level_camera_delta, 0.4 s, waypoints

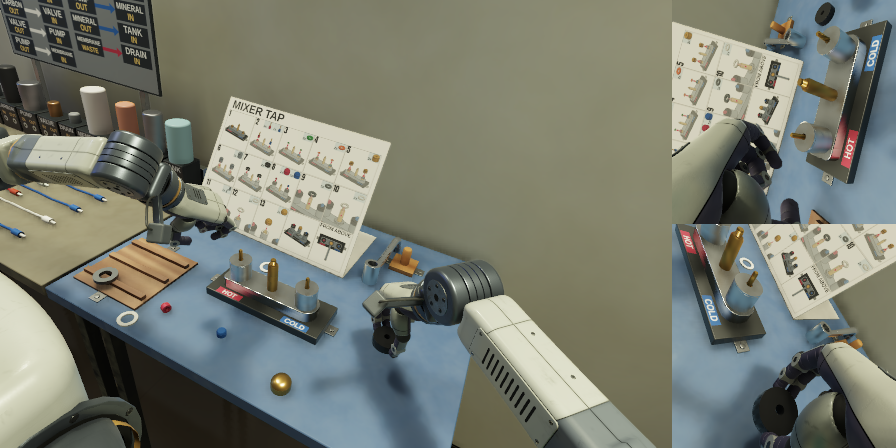R 148 491 444, 0 100 0, -25 0 97, 39, tips 15 18 124, 24 73 125, 6 72 125, -10 43 56, -22 42 50. L -197 433 580, -22 93 30, -86 -3 -51, 19, tips 17 -23 107, 17 -71 108, 6 -44 74, -10 -40 66, -21 -39 59. Base. Camera 576, 7 53 84, 99 -12 0

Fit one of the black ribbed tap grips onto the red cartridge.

R410459556500500500486t501512498i500494499m500494498r500500500l500500500 L455527475529489520497t500498500i500503500m500500501r500500500l500500500 B500500500
